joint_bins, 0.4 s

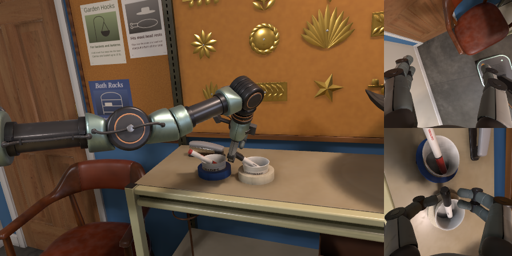R joints 71 47 25 -137 94 143, 605 -630 86, 40 28 -88, 92 -9 39, 33, tips 0 -26 129, 12 24 131, -12 24 130. L joints 34 134 144 -60 69 -73, 336 332 273, 41 15 -90, -35 -89 -30, 126, tips 0 75 145, 12 -74 147, -12 -74 147. Torso joints 671. Camera -230 -868 426, 88 40 -28, 39 -92 -10

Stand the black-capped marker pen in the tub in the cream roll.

105 139 191 139 153 160 77 128 126 128 128 131 128 128 132 128 128 128 128 128 128 128 255 128 128 128 128 128 128 128 128 128 128
